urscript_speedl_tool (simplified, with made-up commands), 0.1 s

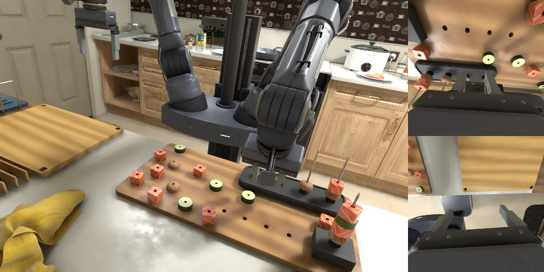R -311 159 800, 0 100 0, -94 0 34, 110. L 176 338 458, 16 91 37, -92 0 40, 43. Base. Camera 421, 4 46 88, 100 -9 0

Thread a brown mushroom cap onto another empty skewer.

right: speedl(in_tool([-0.001, 0.003, 0.001, 0.00, 0.00, 0.00]), a=5)
right: rq_move(0)
left: speedl(in_tool([0.075, 0.220, -0.019, 0.00, 0.00, 0.00]), a=5)
left: rq_move(156)
set_base([0.000, 0.000, 0.00])
